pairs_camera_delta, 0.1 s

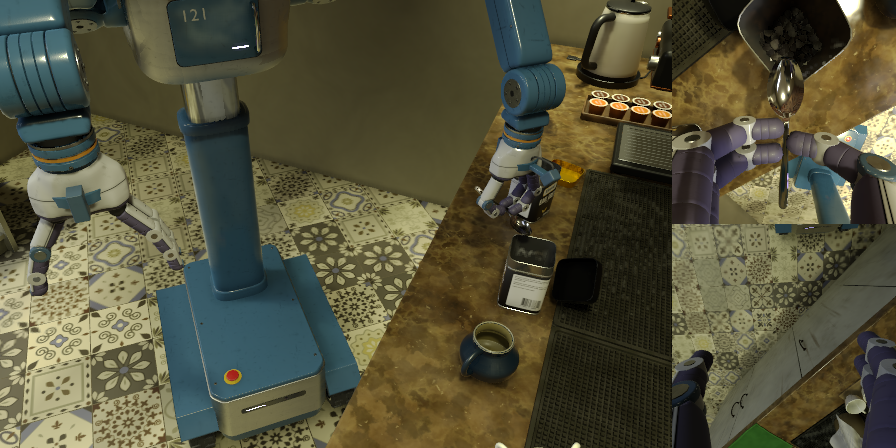R -260 50 642, 0 78 63, 94 -22 26, 126, tips 0 -75 146, 12 74 147, -12 74 147. L 295 -19 991, 1 77 63, -88 31 -37, 2, tips 0 11 129, 12 -8 131, -12 -8 131. Camera 1547, 0 -78 -63

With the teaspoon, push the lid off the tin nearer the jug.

R: position x=+0 y=+0 z=+0 rotation rx=+0.1 ry=+0.0 rz=+0.0 | L: position x=+2 y=-1 z=-10 rotation rx=-0.1 ry=-1.9 rz=-1.3 grip=-2 thumb thumb_x=+0 thumb_y=-4 thumb_z=-2 index index_x=+0 index_y=+2 index_z=-1 middle middle_x=+0 middle_y=+3 middle_z=-2
